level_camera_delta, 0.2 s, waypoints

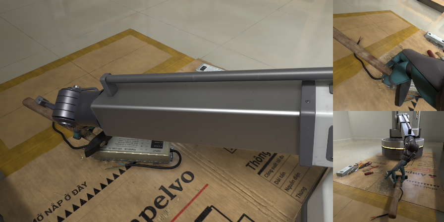R -247 574 520, -36 93 -1, 36 15 92, 20, tips 17 36 122, 23 74 124, 4 68 126, -18 142 93, -39 121 81. Camera 655, 0 68 73, 100 0 0

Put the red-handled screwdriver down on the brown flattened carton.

R504496500501500500485t502520492i499489499m501489496r500500500l500500500
